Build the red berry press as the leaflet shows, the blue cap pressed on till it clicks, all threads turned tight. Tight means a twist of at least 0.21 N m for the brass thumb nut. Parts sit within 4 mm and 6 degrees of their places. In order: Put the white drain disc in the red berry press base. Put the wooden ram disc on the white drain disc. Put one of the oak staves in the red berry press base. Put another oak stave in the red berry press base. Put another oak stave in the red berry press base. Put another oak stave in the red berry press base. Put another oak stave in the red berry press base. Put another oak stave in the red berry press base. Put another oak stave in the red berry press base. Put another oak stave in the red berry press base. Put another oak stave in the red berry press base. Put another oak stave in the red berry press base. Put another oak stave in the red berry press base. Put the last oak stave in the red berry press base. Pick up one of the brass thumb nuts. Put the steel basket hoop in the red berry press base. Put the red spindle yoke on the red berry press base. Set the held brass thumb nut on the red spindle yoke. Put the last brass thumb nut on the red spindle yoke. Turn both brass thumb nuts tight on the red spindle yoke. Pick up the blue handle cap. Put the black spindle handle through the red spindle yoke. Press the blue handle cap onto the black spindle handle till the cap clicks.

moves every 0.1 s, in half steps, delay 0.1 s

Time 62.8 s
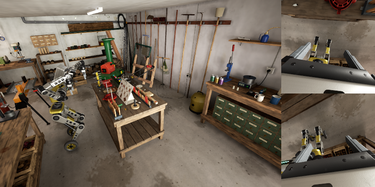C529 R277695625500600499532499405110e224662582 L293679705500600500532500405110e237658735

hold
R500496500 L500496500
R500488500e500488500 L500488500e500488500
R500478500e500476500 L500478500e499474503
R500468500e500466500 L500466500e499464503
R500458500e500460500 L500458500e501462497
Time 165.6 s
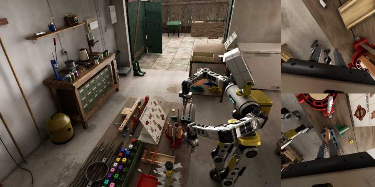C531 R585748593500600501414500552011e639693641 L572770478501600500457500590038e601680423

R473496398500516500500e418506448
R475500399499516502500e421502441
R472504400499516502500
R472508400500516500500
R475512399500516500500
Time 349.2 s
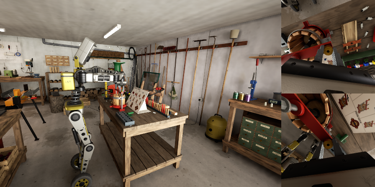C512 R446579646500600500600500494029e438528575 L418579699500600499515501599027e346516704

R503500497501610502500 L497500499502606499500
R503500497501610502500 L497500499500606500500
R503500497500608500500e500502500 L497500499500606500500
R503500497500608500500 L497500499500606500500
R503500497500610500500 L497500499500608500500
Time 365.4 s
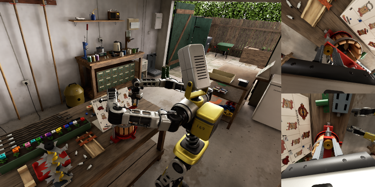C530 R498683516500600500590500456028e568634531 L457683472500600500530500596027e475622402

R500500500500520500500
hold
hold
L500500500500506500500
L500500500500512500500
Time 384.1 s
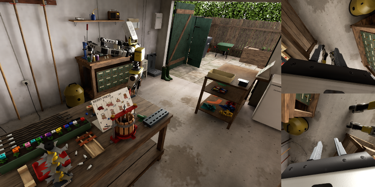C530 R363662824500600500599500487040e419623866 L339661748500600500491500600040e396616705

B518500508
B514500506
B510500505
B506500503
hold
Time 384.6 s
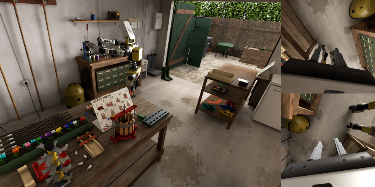C530 R356662823500600500599500489040e411623866 L333661746500600500489500599040e391616705

hold
hold
B502500502
B506500506
B511500511
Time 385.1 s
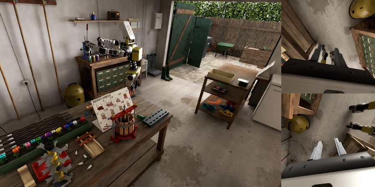C530 R355661823500600500600500490040e410623866 L333661746500600500489500599040e391616705

B517500517
B522501523
B527501528
L500502498 B532501533
R500500498 B537501538
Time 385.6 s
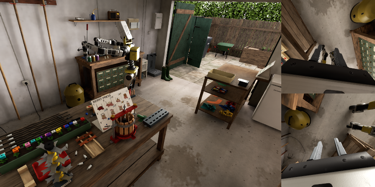C530 R343661816500600500600500498040e397623864 L327661737500600500481500598040e389616701

B541501543
L498500498 B545502547
B549502551
B554503555
R498502498 B557503560
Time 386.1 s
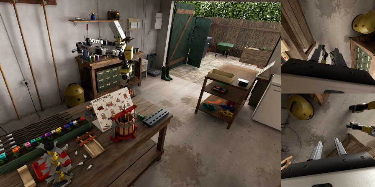C530 R319661797500600500599500515040e365623854 L316661717500600500464500593040e383616692

L500502498 B560504563
B563504566
B567504569
B569504572
B571505574
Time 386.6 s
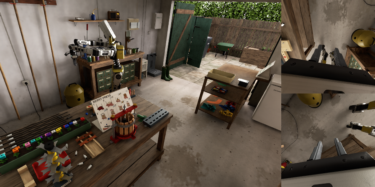C530 R290662763500600500592500539040e322623830 L307661685500600500443500582040e378616678

B572505575
B574505577
B575506578
B575506579
B575506579
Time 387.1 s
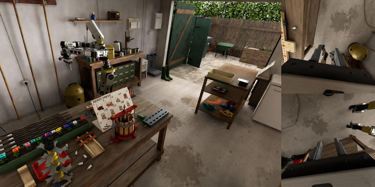C530 R268662717500600500578500563040e280623791 L306661646500600500422500562040e377616660

B575505579
B575505578
B574505577
B573505576
B571505574
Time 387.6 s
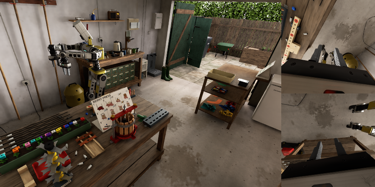C530 R260662665500600500556500583040e250623739 L317661609500600500407500537040e381616642

B569505572
B567504570
B565504568
B562504564
B558503560
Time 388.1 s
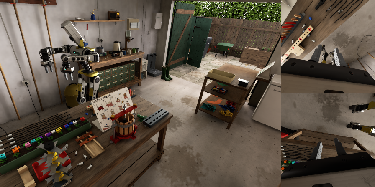C530 R266662618500600500532500595040e237623686 L336661578500600500401500512040e389616627

B554503557
B550503553
B547502549
L500500500 B543501544
B538501539
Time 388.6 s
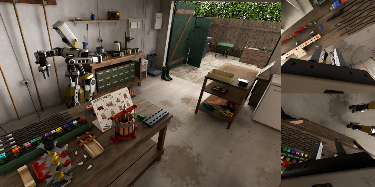C530 R280662581500600500511500599040e238623637 L357661558500600500401500490040e399616616

B533501534
R500498502 B528501530
B523501525
L498500500 B518500519
B513500513
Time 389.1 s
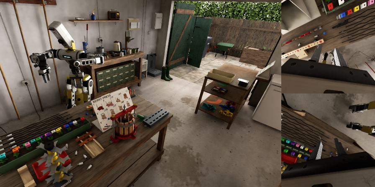C530 R289662566500600500501500600040e241623618 L368661550500600500402500480040e404616613

R496500500 L496498500 B507500508
hold
R500500502
hold
R500500500
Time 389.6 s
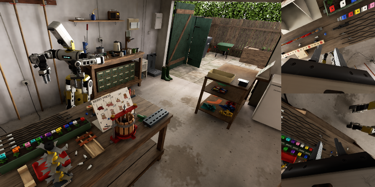C530 R291662563500600500499500600040e242623613 L370661549500600500402500478040e405616611

hold
hold
L500526502500490500497
L502554502500478500500
L502578504500470500500
L502586504500466500500
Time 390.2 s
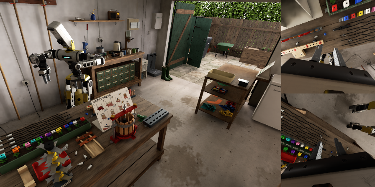C530 R291662563500600500499500600040e242623613 L370669549500600500405500468037e405618612

L502590506500466500500
L502588506500466500500
L504588506500464500500
L504590508498464500500
L504590510498464500500e504524500
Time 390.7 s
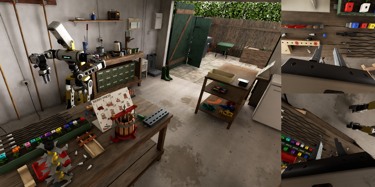C530 R291662563500600500499500600040e242623613 L371693551500600500420501439037e407626612

L506588512500464500500
L506588512500464502500
L508588514500466502500
L508588516500466500500
L508584516500466500500
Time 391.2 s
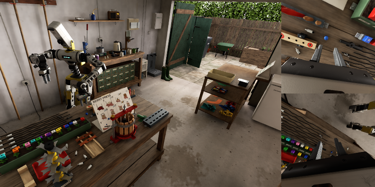C530 R291662563500600500499500600040e242623613 L373719555500600501447500415037e406636612

L504574512498474500500
L504558508498484500500
L502532504500492500500
hold
hold
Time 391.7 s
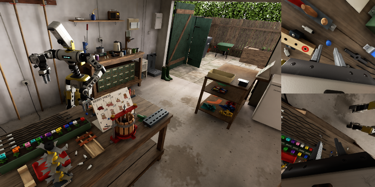C530 R291662563500600500499500600040e242623613 L374732557500600500460500408037e405641611

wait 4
L500498500
hold
hold
hold
L502522498
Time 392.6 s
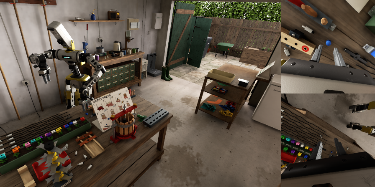C530 R291662563500600500499500600040e242623613 L374731557500600500460500408037e405641611

L502542496
L500550498
L500546500
L500542500
L500534500
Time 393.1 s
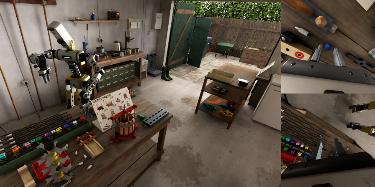C530 R291662563500600500499500600040e242623613 L374742556500600500460500408037e402646610

L500520500
hold
hold
hold
L500498498500500500463
hold
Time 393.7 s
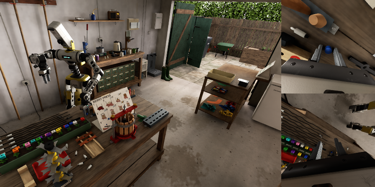C530 R291662563500600500499500600040e242623613 L374745556500600500460500408029e400649609

hold
hold
L500482500
L500450500e518466504
L496420504
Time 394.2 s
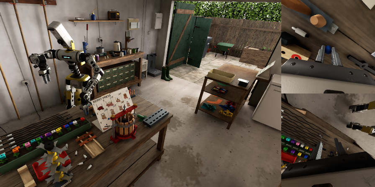C530 R291662563500600500499500600040e242623613 L374742556500600500460500408021e400648609

L488404510
L470404519
L451412529
L445426535
L451440531
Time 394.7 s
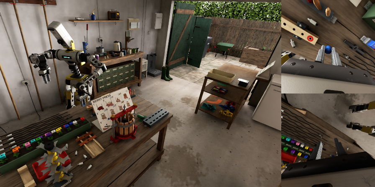C530 R291662563500600500499500600040e242623613 L365717562500600500460500408021e408635613

L466462521500500500500
L484484510
hold
hold
hold
hold
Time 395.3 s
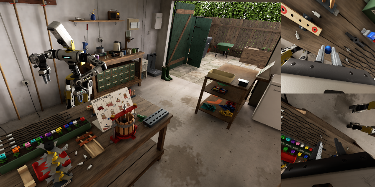C530 R291662563500600500499500600040e242623613 L360712565500600500460500408021e408633613

hold
L498502500
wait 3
B500500501
B500500506
B500500513
B500500521
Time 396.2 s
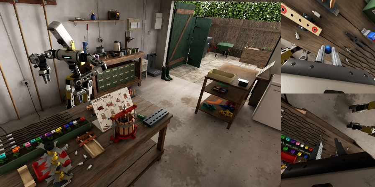C530 R292662563500600500499500600040e243623613 L361712565500600500460500408021e409633614

R502500500 L502500500 B500500527
B500500534
R502500500 B500500540
B500500547
B500500552
